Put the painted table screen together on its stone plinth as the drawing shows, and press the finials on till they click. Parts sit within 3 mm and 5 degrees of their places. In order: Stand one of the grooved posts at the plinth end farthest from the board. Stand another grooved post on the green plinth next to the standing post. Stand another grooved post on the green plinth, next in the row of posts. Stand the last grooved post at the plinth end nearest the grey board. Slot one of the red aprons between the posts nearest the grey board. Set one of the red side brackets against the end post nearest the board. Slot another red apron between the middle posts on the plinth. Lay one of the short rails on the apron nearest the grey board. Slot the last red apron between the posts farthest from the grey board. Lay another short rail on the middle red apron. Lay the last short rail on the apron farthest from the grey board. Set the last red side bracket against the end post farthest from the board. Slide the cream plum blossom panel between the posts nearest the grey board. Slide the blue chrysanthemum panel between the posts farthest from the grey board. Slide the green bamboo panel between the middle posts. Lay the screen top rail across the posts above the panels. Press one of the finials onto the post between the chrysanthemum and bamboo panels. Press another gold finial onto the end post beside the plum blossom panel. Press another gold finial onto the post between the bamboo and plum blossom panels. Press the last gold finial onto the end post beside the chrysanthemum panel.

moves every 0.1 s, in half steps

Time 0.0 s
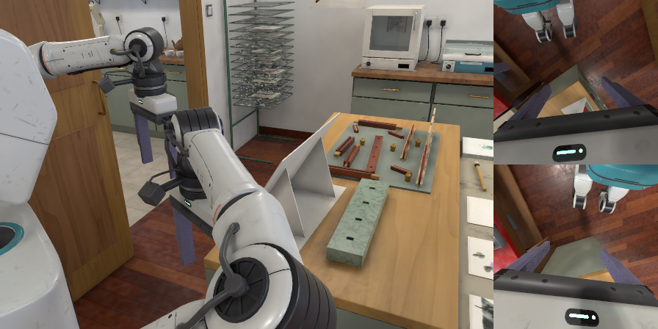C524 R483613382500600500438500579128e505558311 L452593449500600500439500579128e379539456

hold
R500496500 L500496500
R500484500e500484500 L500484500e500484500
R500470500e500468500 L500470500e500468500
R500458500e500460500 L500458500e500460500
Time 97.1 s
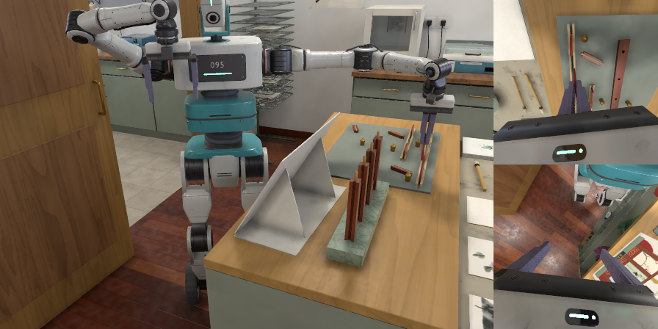C524 R442584561500600500600500505128e371529583 L653634579505599516404500530005e610570632

L469492487500464500500
L469496487500464500500
L469496487500464502500
L469494487500464502500
L469494487500464500500
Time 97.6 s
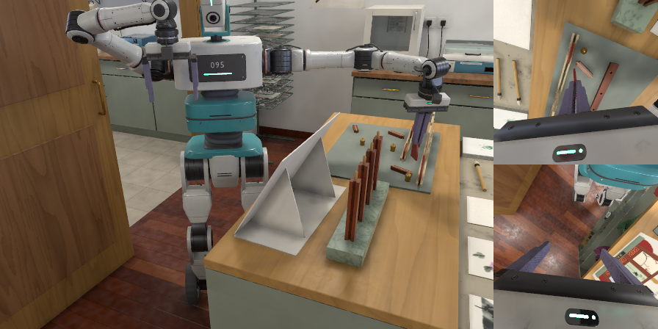C524 R442584561500600500600500505128e371529583 L644632575499599517400500495005e610569630

L469492487500462500500
L469492487500462500500
L471490485500464500500
L473490485500464500500
Re502500500 L471488485500464502500e498490496
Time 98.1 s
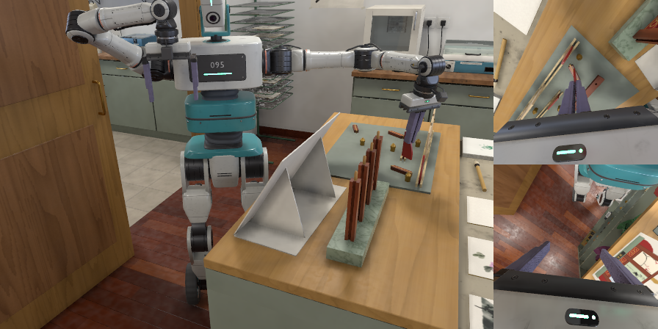C524 R442584561500600500600500505128e371529583 L636630572493598516408500461005e609569629

L471488485500464502500
L473484485500464500500
L473486485500464500500
L476484483500462500500
L476484483500462500500
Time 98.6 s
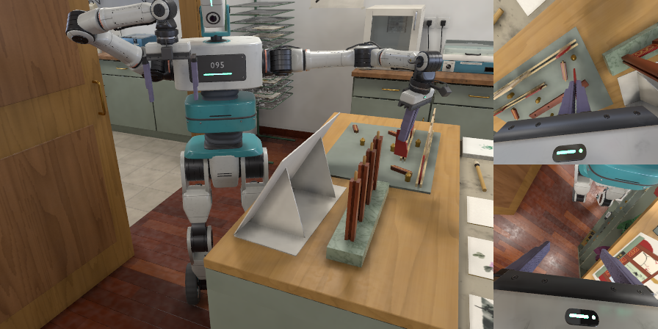C524 R442584561500600500600500505128e371529583 L629626568488598513425500434005e609567628

L476482483500464500500
L475480485500464500500
L475480485500464502500
L476480483500464502500
L478478484500462500500
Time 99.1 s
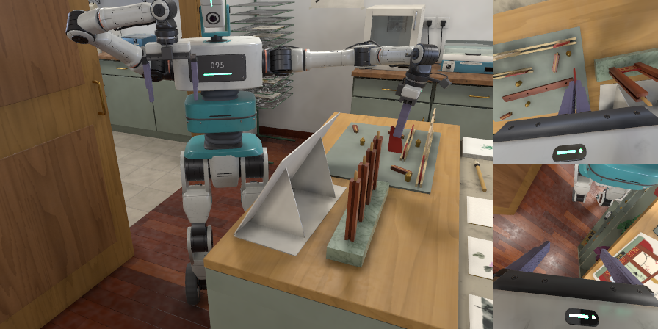C524 R442584561500600500600500505128e371529583 L622620563484598507456500410005e609567628

L478476484500462500500
L480476484500464500500
L480476484500464500500
L480474482500464500500
L480472482500464500500
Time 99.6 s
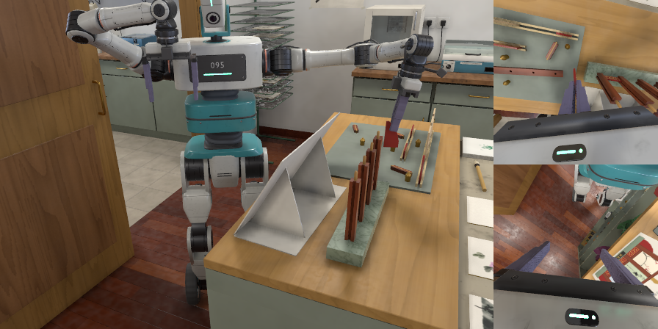C524 R442584561500600500600500505128e371529583 L616613558483599501490500401005e609566627

L480472484502464502500
L481470484500464502500
L482468482500464500500
L482468482500464500500
L482468482500462500500
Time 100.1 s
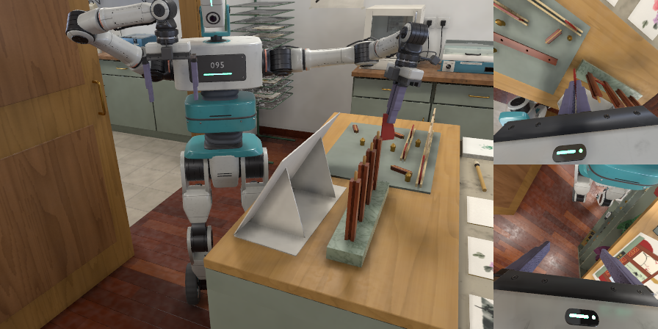C524 R442584561500600500600500505128e371529583 L611605554483598496521500402005e609564626

L484468482500462500500
L486466482500464500500e497484494
L484464482500464500500e495478487
L484462482500464500500
L486462482500464500500
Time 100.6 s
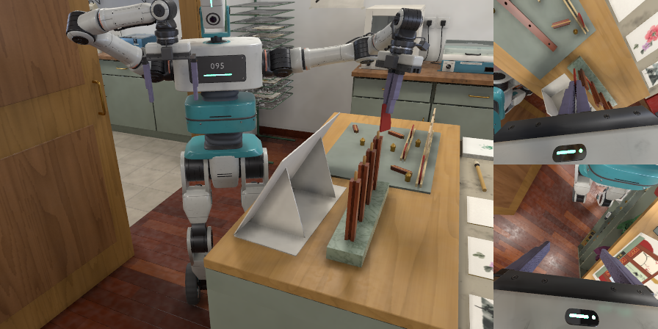C524 R442584561500600500600500505128e371530583 L606594548486598490557500418005e607560623

L488462483500464502500
L488462483500464502500
L488460483500462500500
L486462482500462498500
L488472483500466500500
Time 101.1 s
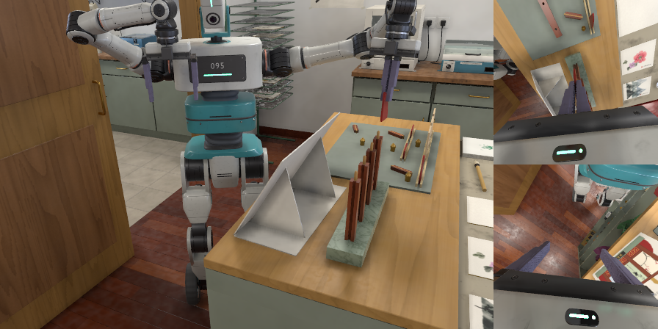C524 R442584561500600500600500505128e371530583 L603584543490598485582500443005e605555619

L489486485500470500500
L493508489500478500500
L495524493500488500500
L498524498
L500516500
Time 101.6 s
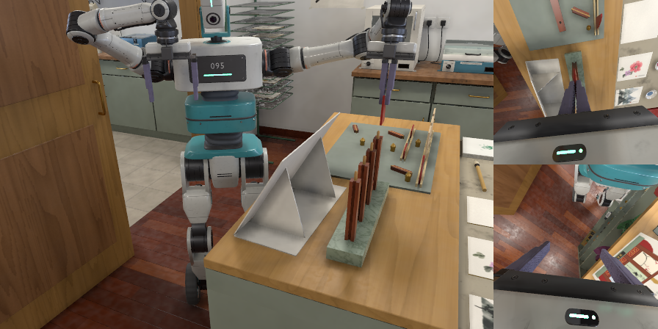C524 R442584561500600500600500505128e371530583 L601587541492598484589500455005e605556618

L500508500
hold
hold
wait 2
L499518506
L497534510
